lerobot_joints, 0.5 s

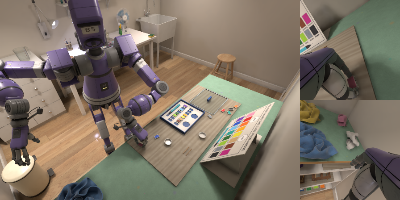R joints 85 116 -80 135 -123 52 -121, 312 -451 187, 0 0 -100, 91 -43 0, 96, tips 15 -12 123, 21 106 124, 4 106 125, -13 107 122. L joints 69 24 -82 108 18 -103 104, 444 46 24, 0 -1 -100, -88 -47 0, 15, tips 15 -25 125, 15 -67 126, 6 -43 74, -10 -40 66. Torso joints 494. Base. Camera 967 -173 854, -66 37 -65, 51 86 -3
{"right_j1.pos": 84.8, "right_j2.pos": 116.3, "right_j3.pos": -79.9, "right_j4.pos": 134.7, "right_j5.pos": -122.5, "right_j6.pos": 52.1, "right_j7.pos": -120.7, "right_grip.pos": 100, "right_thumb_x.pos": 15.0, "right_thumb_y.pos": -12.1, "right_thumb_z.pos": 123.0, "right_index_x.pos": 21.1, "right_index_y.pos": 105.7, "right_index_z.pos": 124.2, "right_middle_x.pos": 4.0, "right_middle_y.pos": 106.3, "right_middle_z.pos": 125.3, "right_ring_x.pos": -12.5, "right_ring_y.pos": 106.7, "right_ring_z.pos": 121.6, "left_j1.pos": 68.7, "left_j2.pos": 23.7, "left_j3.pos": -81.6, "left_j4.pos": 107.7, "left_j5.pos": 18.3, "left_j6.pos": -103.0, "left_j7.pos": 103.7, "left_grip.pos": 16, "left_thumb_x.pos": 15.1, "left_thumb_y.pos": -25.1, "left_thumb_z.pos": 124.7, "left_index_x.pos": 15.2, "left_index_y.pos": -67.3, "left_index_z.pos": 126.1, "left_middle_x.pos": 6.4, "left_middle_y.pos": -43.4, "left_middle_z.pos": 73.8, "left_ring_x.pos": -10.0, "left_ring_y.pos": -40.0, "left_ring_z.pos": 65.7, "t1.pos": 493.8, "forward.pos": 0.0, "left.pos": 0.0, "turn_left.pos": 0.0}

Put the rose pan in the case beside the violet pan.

{"right_j1.pos": 84.8, "right_j2.pos": 116.3, "right_j3.pos": -79.9, "right_j4.pos": 134.8, "right_j5.pos": -122.5, "right_j6.pos": 52.2, "right_j7.pos": -120.7, "right_grip.pos": 100, "right_thumb_x.pos": 14.9, "right_thumb_y.pos": -12.0, "right_thumb_z.pos": 123.1, "right_index_x.pos": 21.1, "right_index_y.pos": 105.6, "right_index_z.pos": 124.2, "right_middle_x.pos": 3.9, "right_middle_y.pos": 106.3, "right_middle_z.pos": 125.3, "right_ring_x.pos": -12.6, "right_ring_y.pos": 106.7, "right_ring_z.pos": 121.6, "left_j1.pos": 70.9, "left_j2.pos": 24.6, "left_j3.pos": -81.2, "left_j4.pos": 110.5, "left_j5.pos": 20.8, "left_j6.pos": -105.2, "left_j7.pos": 103.9, "left_grip.pos": 1, "left_thumb_x.pos": 16.0, "left_thumb_y.pos": -32.6, "left_thumb_z.pos": 122.3, "left_index_x.pos": 15.7, "left_index_y.pos": -59.9, "left_index_z.pos": 124.0, "left_middle_x.pos": 6.5, "left_middle_y.pos": -43.5, "left_middle_z.pos": 69.2, "left_ring_x.pos": -10.0, "left_ring_y.pos": -40.1, "left_ring_z.pos": 61.0, "t1.pos": 493.5, "forward.pos": 0.0, "left.pos": 0.0, "turn_left.pos": 0.0}
